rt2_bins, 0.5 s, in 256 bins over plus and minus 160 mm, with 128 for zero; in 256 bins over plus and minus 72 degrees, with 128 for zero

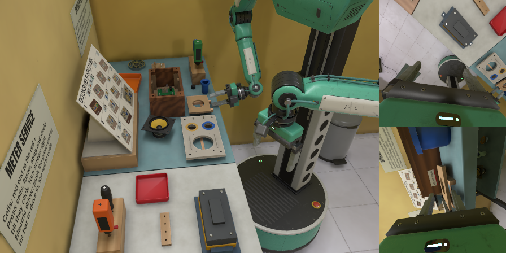R 248 -304 39, 84 -50 -21, -18 11 -98, 44. L 550 291 333, 0 0 -100, 0 -100 0, 110. Base. Camera 1097 652 963, -45 -61 -65, -80 60 -1

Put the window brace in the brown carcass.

0 138 122 126 128 128 128 153 128 128 128 128 128 128 0 128 128 128
